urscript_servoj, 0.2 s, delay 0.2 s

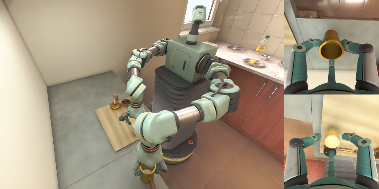R joints 96 -19 -103 46 -106 100 -38, 532 164 83, -1 0 -100, -33 -94 0, 63, tips 0 -39 146, 34 20 146, -34 20 146. L joints 104 39 -111 54 -107 104 101, 618 397 134, 0 0 -100, -53 85 0, 58, tips 0 36 145, 32 -19 146, -33 -19 146. Torso joints 298. Base. Camera 770 580 668, -43 -66 -61, -85 53 2
servoj([1.6692, -0.3243, -1.8010, 0.7995, -1.8519, 1.7420, -0.6699]) # right
rq_move(142) # right
set_thumb([0.000, -0.039, 0.146]) # right
set_index([0.034, 0.020, 0.146]) # right
set_middle([-0.034, 0.020, 0.146]) # right
servoj([1.8099, 0.6851, -1.9367, 0.9451, -1.8724, 1.8198, 1.7707]) # left
rq_move(151) # left
set_thumb([0.000, 0.036, 0.145]) # left
set_index([0.032, -0.019, 0.146]) # left
set_middle([-0.033, -0.019, 0.146]) # left
set_torso([0.298])
set_base([0.000, 0.000, 0.0000])

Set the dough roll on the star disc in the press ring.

servoj([1.6429, -0.3257, -1.8089, 0.7989, -1.8598, 1.7169, -0.6555]) # right
rq_move(143) # right
set_thumb([0.000, -0.039, 0.147]) # right
set_index([0.034, 0.019, 0.146]) # right
servoj([1.8117, 0.6855, -1.9372, 0.9474, -1.8735, 1.8206, 1.7720]) # left
rq_move(177) # left
set_thumb([0.000, 0.005, 0.132]) # left
set_index([-0.008, 0.005, 0.122]) # left
set_middle([0.008, 0.006, 0.120]) # left
set_base([0.000, 0.000, 0.0004])
